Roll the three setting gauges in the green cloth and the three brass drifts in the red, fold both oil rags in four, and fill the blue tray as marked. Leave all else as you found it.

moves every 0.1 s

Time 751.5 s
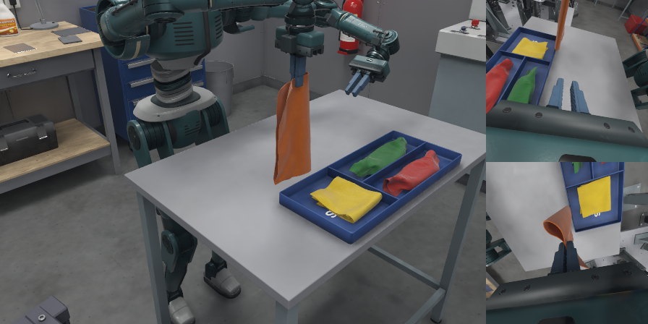C529 R528590506499600500567500425003e454541504 L574621569438554443432500573015e567579661

R502500499500498500500
R501500499500499500500
hold
hold
hold
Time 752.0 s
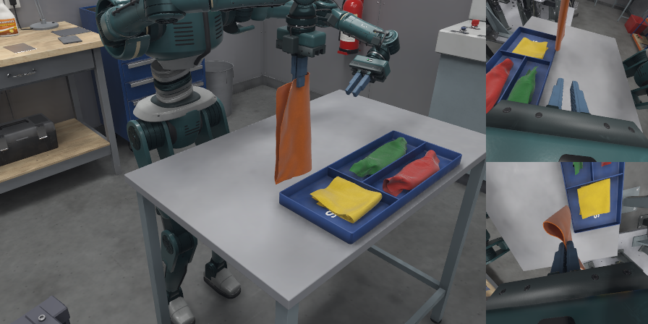C529 R528590505500600500568500427003e454541505 L575621569438554443432500573015e567580661

hold
hold
hold
hold
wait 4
R501500500
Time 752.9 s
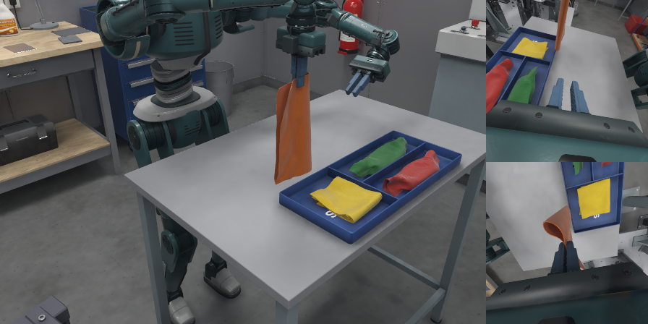C529 R528590505500600500568500427003e454541505 L575621569438554443432500573015e567580661

R502500499
R504500497
R507500495
R509500493
R510500492
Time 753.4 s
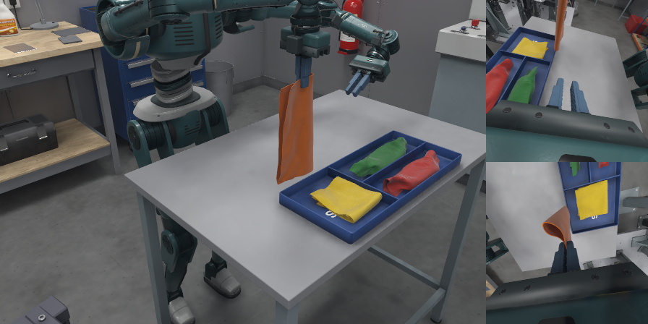C529 R531590503500600500568501427003e457542506 L575621569438554443432500573015e567580661

R511500491
R511500492
R510500493
R508500494
R506501494
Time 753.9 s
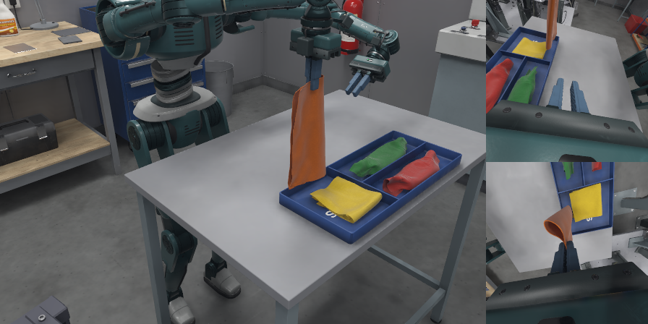C529 R536590499500600501568501427003e463544511 L575621569438554443432500573015e567579661

R504502495499500499500
R503505496
R503508497
R503512497
R503514497499500499500
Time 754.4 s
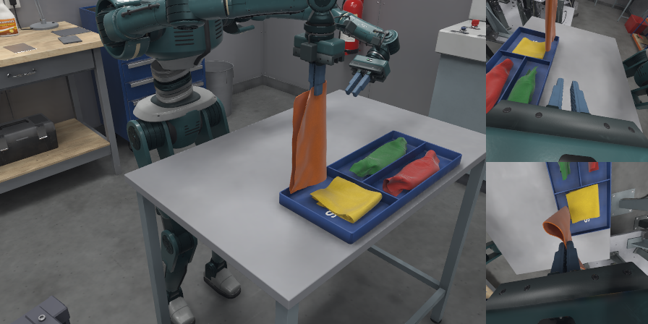C529 R538594497500600500568500427003e465547512 L575621569438554443432500573015e567579661

R503514497498500498500
R503512496497500497500
R504511496497500497500
R505511495497500497500
R505512494496500496500
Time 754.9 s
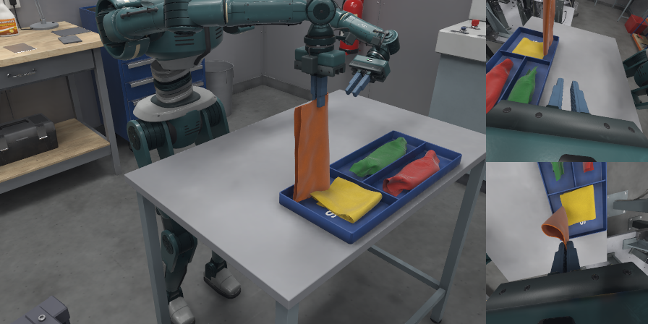C529 R540600495505600495568493427003e464549510 L575621569438554443432500573015e567580661

R506512494496500496500
R507512492495500496500
R508511491495500495500
R509511490494500495500
R510511489495500495500
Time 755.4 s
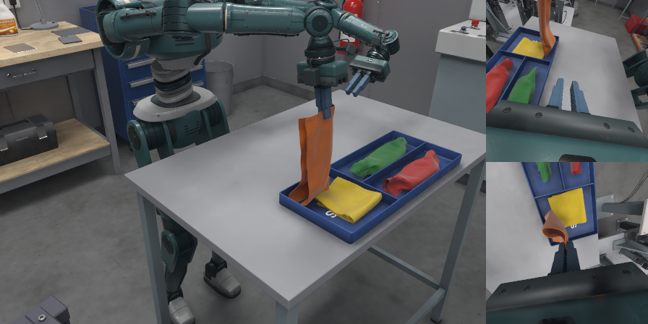C529 R543606491513598486567481428003e463551508 L575621569438554443432500573015e567580661

R510512490495500495500
R509513490495500495500
R508513491495500495500
R508513491495500495500
R508513492495500496500
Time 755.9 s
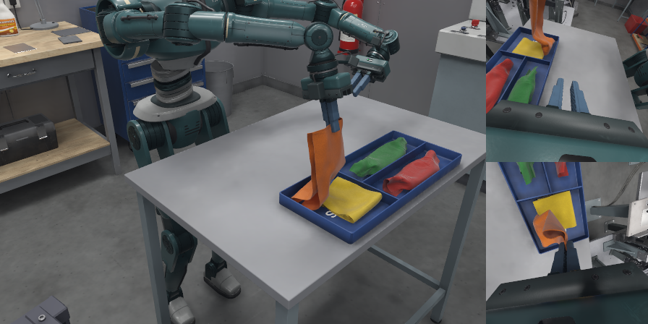C529 R548613486521595478565470430003e463555508 L575621569438554443432500573015e567579661

R508514492495500496500
R508514492495500496500
R507515492495500495500
R507514492495500495500e503505500
R507514492496500496500e503505502
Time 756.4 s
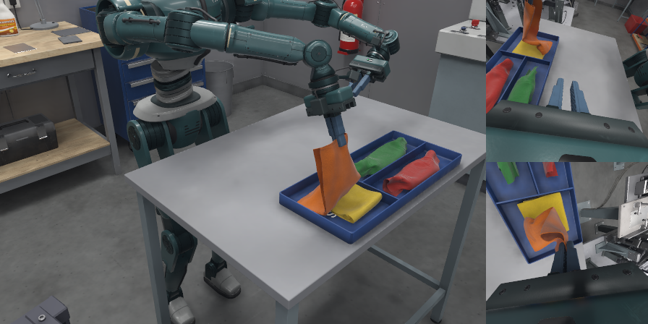C529 R552620482528591470562459433003e464558508 L575621569438554443432500573015e567580661

R507514492496500496500
R507515492496500496500
R507515493496500497500
R507514493496500497500
R506514494497500497500
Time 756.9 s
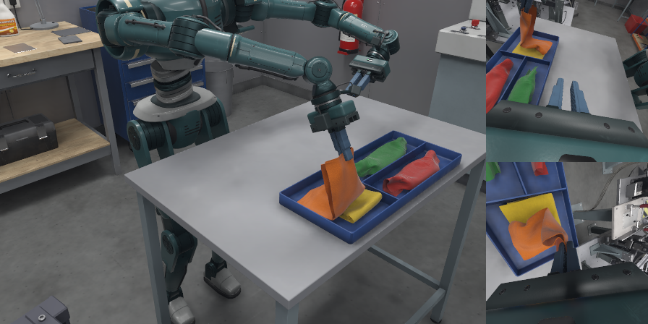C529 R556628478533587464559451436003e466563509 L575621569438554443432500573015e567580661

R505512494497500497500
R504510495497500497500
R504508496
R503506498499500499500
R501503499499500499500
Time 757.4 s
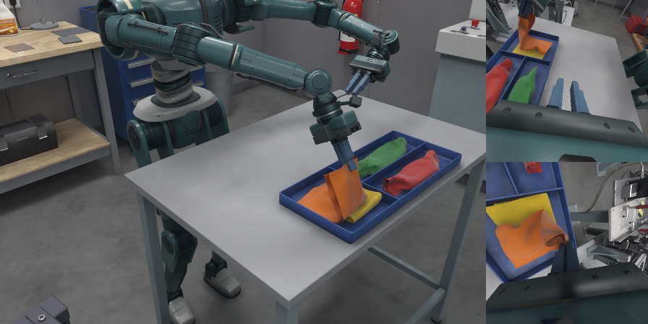C529 R558633476537584461557446438003e467567511 L575621569438554443432500573015e567580661

R500502499
hold
hold
hold
hold
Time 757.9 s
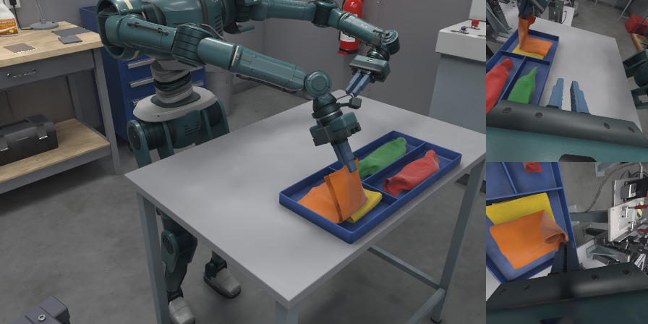C529 R558633475537584460557445439003e467567510 L575621569438554443432500573015e567580661

hold
hold
hold
hold
hold
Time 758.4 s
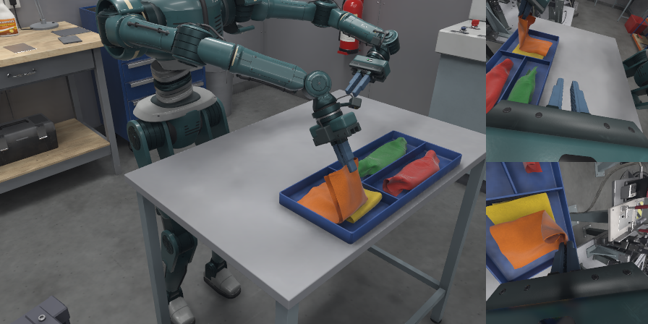C529 R558633475537584460557445439003e467567510 L575621569438554443432500573015e567580661

hold
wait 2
R499500501
R498501503
R496501505
R495502507
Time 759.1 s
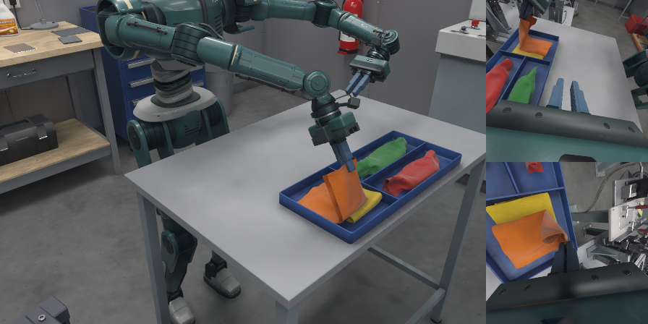C529 R557634476537584460557445439003e466566510 L575621569438554443432500573015e567580661

R494503509499500500500
R493504510499500499500
R493505511499501499500
R493506510
R493506510500502498500
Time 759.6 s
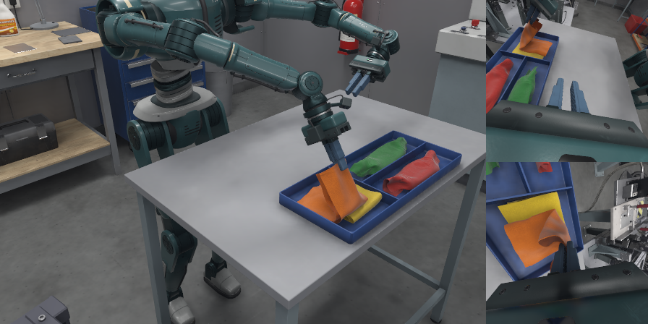C529 R554636482538583458556444439003e464563507 L575621569438554443432500573015e567580661

R493506510500504497500
R494507510501504496500
R495507511501504496500
R495508510501504496500
R495508510500505496500
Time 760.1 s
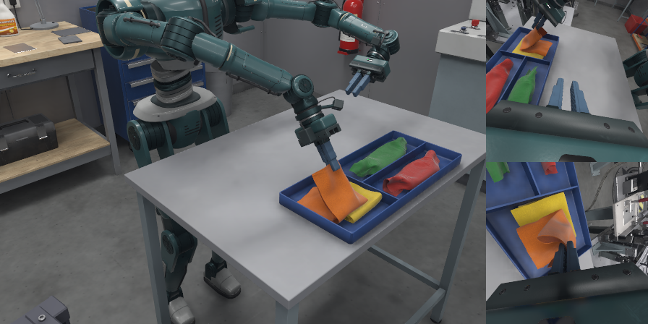C529 R551639487541580457547441435003e462562506 L575621569438554443432500573015e567580661

R495509509500504497500
R496508509500503497500
R496508509500503497500e497508497
R496508508500503497500e498510497
R497507506500503497500e499509498
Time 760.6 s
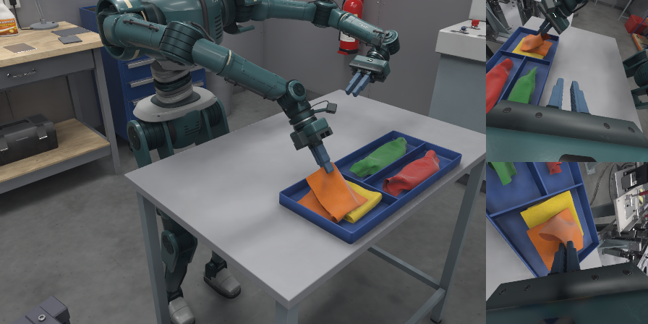C529 R549644491543578454540438432003e461565505 L575621569438554443432500573015e567580661

R499505505500502497500
R499504503 L500501500
R499502501
hold
hold
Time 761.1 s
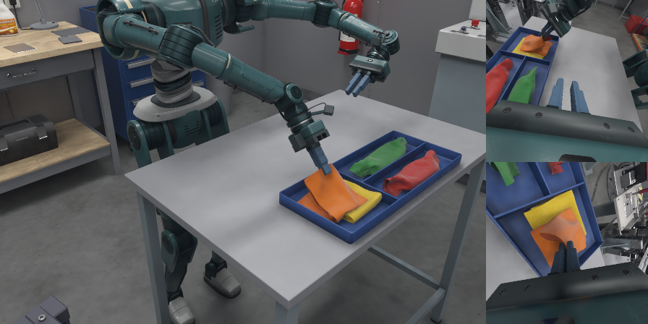C529 R548645493544577453537437432003e461566504 L575621569438554443432500573015e567580661

R500500500500501500500
hold
hold
hold
hold
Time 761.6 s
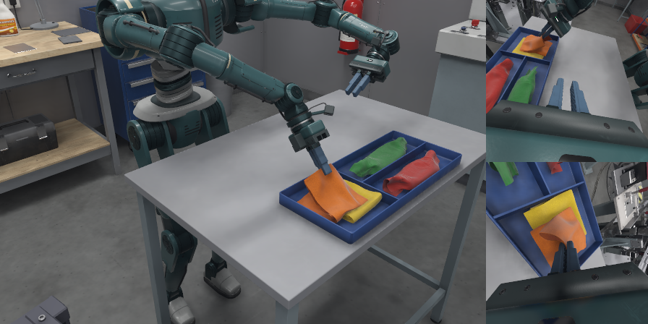C529 R548645493543577453536437431003e461566505 L575621569438554443432500573015e567580661

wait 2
R500501501
R499502501499499500500
R498504502499498501500
R497506503499498501500
R496508503499497501500
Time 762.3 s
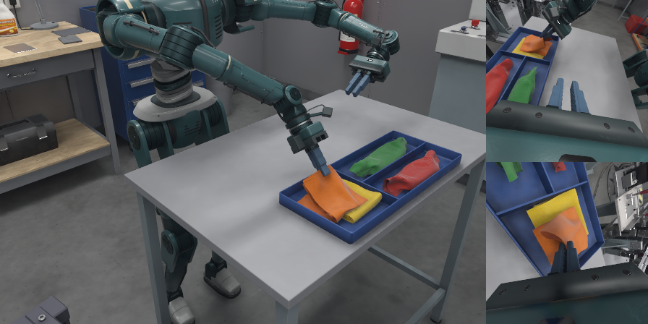C529 R547647494544576453539437433003e461567505 L575621569438554443432500573015e567580661

R495509503498497502500
R494509502498497502500
R495509502498497502500
R495509501498496502500
R494509501497496502500
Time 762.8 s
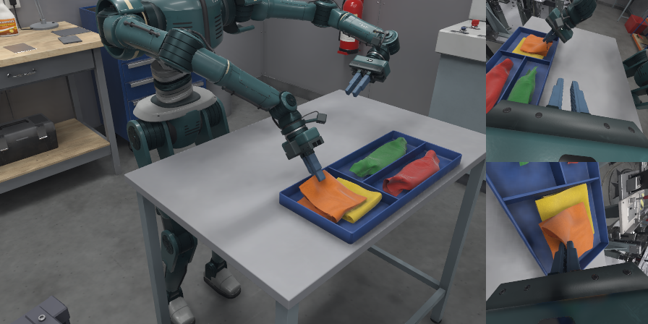C529 R545652495544576453545436438003e461569504 L575621569438554443432500573015e567580661

R494508501497497501500
R495507500497497501500
R496506499498497501500
R496505499499498501500e496505497
R497503500499499501500e496507497
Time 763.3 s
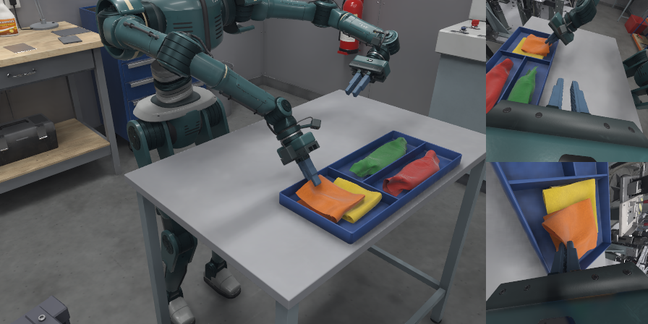C529 R542655494545575452549434443003e460570503 L575622569438554443432500573015e567580661

Re495506497
R500500500499499500500
hold
hold
hold
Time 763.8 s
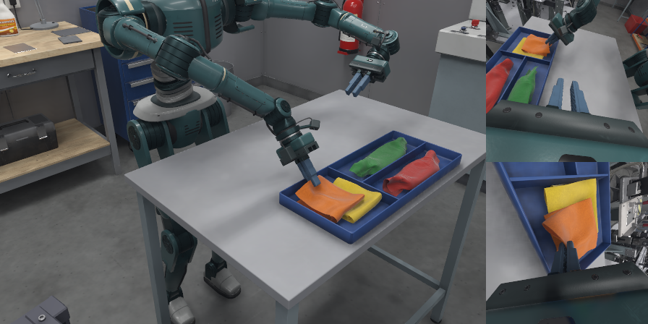C529 R542655494545575452550434444003e459572503 L575621569438554443432500573015e567579661

R501499499500500500512
R501498499
R501498499
R501499500
R501499499
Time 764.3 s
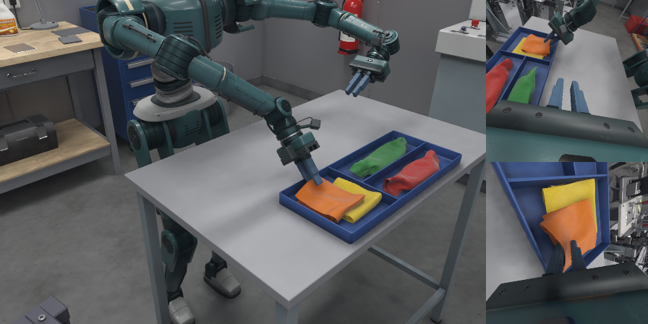C529 R542655494545575452550434444015e459572503 L575621569438554443432500573015e567579661

hold
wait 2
R499500501
R498500502 L500500500500500500503
R496498504 L500499501501500499500
R494496505 L499499501
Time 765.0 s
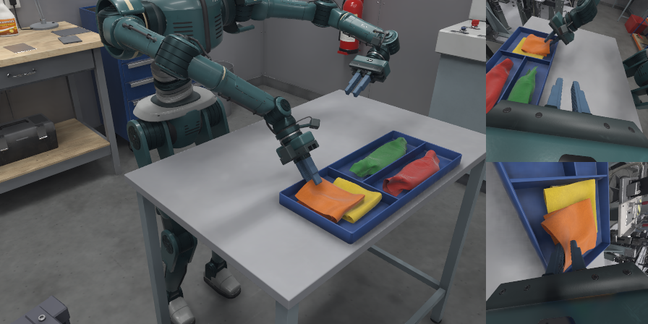C529 R542654495545575452550434444015e459571502 L575621569439554443432500573018e567579661

R493493507 L499499502501500499500
R492491508500500500505 L499499502501500499505
R491489509502500502500 L498498503502500498500
R490487508503500504508 L498498503503500497506
R491482508505500505500 L497497503504500496500
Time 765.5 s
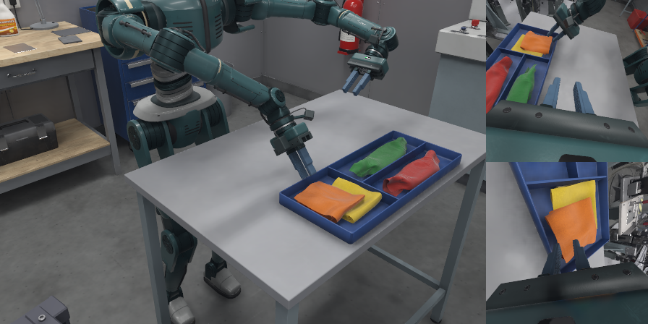C529 R537649499543577453551436443025e456567500 L574621570440558445432500573029e567578663

R490479508506499506506 L497496503504500495506
R489476508507499507500 L496496504504500495500
R487476508507500508508 L497496504505500494508
R486475509508500508500 L496496504507500493500
R483475509508500508509 L496496504508500491508
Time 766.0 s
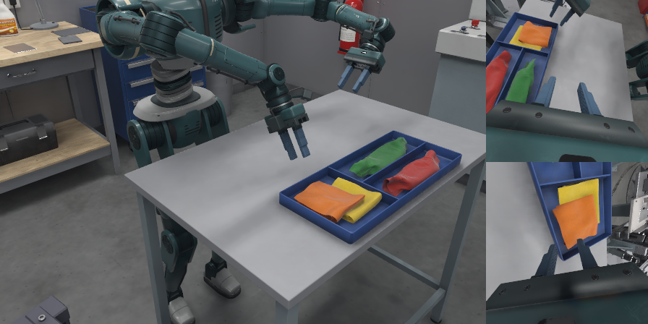C529 R531637503533587464559450436039e451557498 L572619572447569451432500573043e566575665

R480474509509500508500 L496496505509500490500
R477474508509500508510e483481495 L496496505509500490507
R475474507509500508500 L496495505509500490500
R473473507509500508508 L495495505509500490507
R472473506508500508500 L495494505509500491500
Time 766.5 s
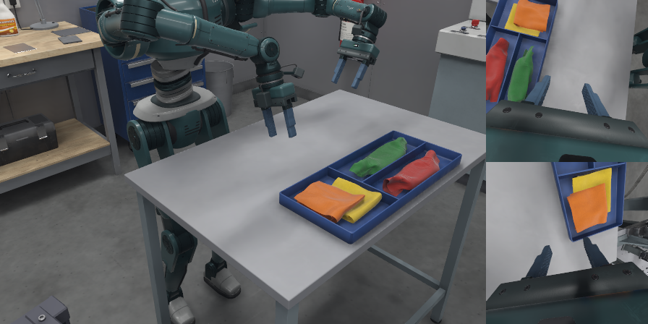C529 R519624508521595478565470430064e442547495 L570616574461584463432500573065e567571665

R473475505507500507504 L495495504508500492503e502491496
R477479504506500506500 L497496503506500493500
R482483503505500505500 L497496502505500494500
R487489503504500504500 L498497502504500496500
R492493501 L498499501
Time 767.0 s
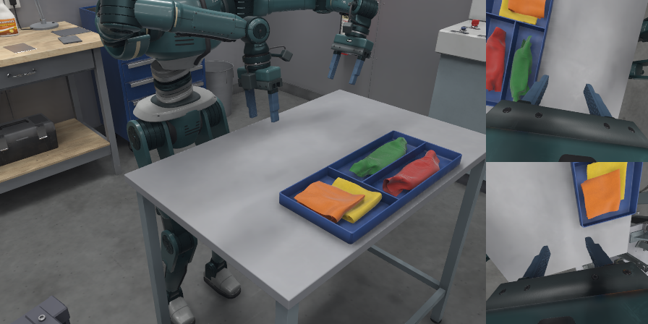C529 R508613510511599488567484428068e433543492 L568614576471592473432500573068e567568664

R497497500501500501500 L499500501
hold
R500501500
hold
hold
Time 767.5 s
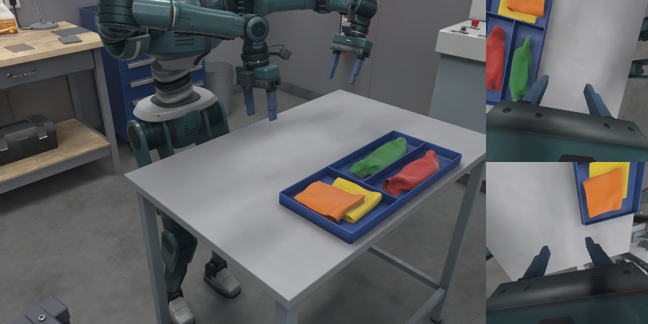C529 R507613510510599489567485428068e433543492 L568614576471592473432500573068e567568664

hold
hold
hold
hold
hold
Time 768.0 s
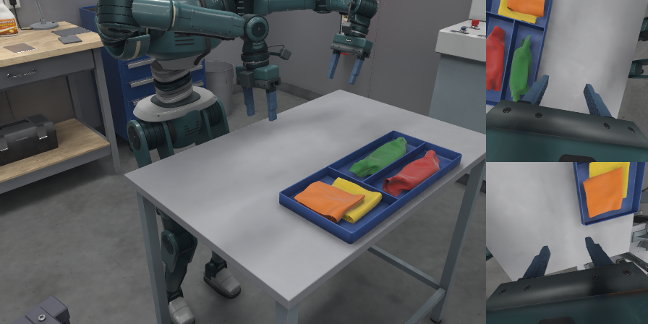C529 R507613510510599489567485427068e433543492 L568614576471592473432500573068e567568664

hold
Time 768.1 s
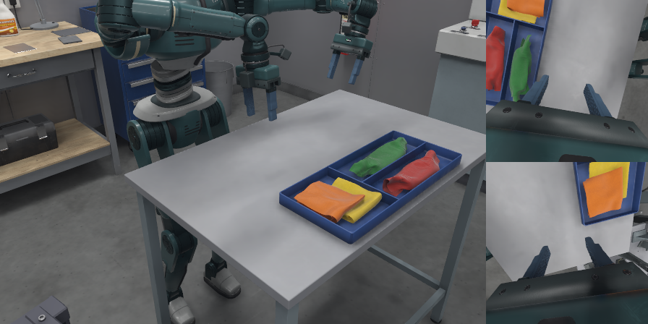C529 R507613510510599489567485427068e433543492 L568614576471592473432500573068e567568664

hold
hold
hold
hold
hold
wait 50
done
